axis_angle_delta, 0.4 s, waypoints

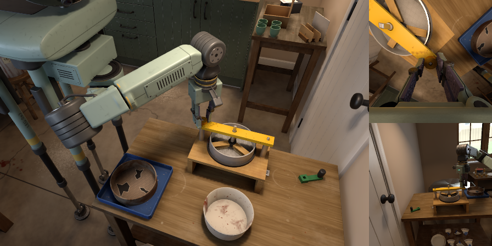R 592 -26 988, -1 1 -100, -74 -67 0, 28. Base. Camera 730 -580 1541, -24 66 -71, 94 33 -1

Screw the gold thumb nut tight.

position: 0.0 0.0 0.1; rotation: 0.00 0.01 -1.00 47.0; gripper: 2.0
base: 0.0 0.0 0.0
